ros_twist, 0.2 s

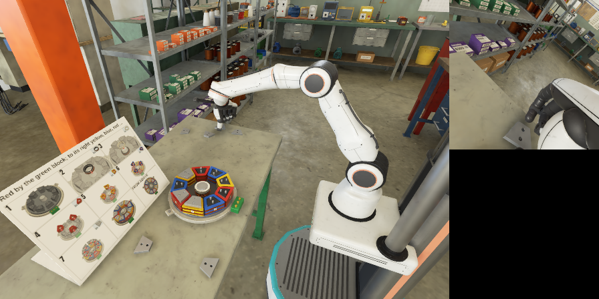R 722 -245 8, 0 -3 -100, 23 -97 3, 30, tips 23 30 158, 23 102 159, 9 62 105, -14 57 94, -30 55 85. Base. Camera 264 788 660, 32 -75 -58, -92 -39 0

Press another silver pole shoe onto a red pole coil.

twist: {linear: {x: 0.001, y: -0.001, z: -0.031}, angular: {x: 0.00, y: 0.00, z: 0.00}}
gripper: {position: 0.025}
thumb: {thumb_x: 0.003, thumb_y: 0.013, thumb_z: -0.005}
index: {index_x: 0.005, index_y: -0.014, index_z: 0.000}
middle: {middle_x: 0.000, middle_y: 0.000, middle_z: 0.000}
ring: {ring_x: 0.000, ring_y: 0.000, ring_z: 0.000}
little: {little_x: 0.000, little_y: 0.000, little_z: 0.000}
cmd_vel: {linear: {x: 0.000, y: 0.000}, angular: {z: 0.00}}
